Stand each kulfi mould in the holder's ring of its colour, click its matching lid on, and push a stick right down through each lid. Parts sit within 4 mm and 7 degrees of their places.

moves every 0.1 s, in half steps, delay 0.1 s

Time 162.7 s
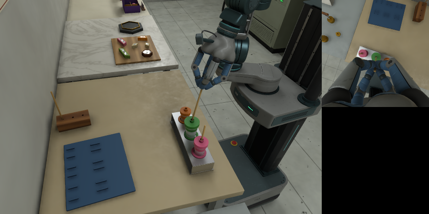C541 R534608403470594481519525595003t500490656i509500657m500512656r487500656e579553479

R482500494m500498499
R492496498
R500496498
hold
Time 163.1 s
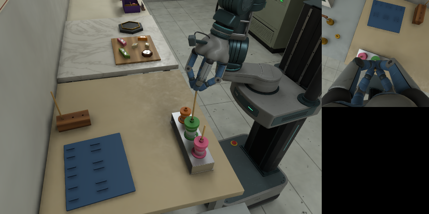C541 R530608401470594481519525595004t500490656i509500657m500513656r487500657e578553476

hold
hold
R500514500t500503498i493500496m500495497r506500497
R502530502t500510494i483500489m500485491r516500491
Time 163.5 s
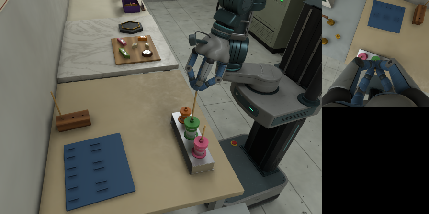C541 R530608401470593481519525595004t500490656i509500657m500513656r487500657e578553476

R502546502t500517490i473500481m500475484r526500483
R502562502t500519488i470500477m500472481r530500479
R502574504r529500480
R504574504
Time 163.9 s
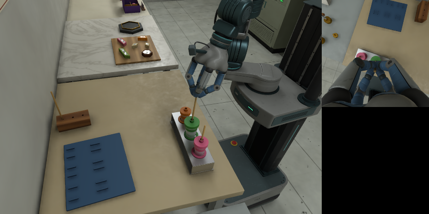C541 R530617401469593481519526595000t500492655i507500656m500511655r489500655e578553478

R504572504
R502570502
R500562502
R502554502e500508494
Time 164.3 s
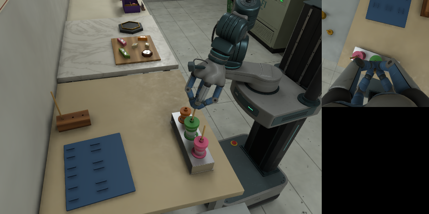C541 R531630402469593481519526595000t500492655i507500656m500511655r489500655e578553478

R502548502e500510492
R500546502
R502544504
R500542502
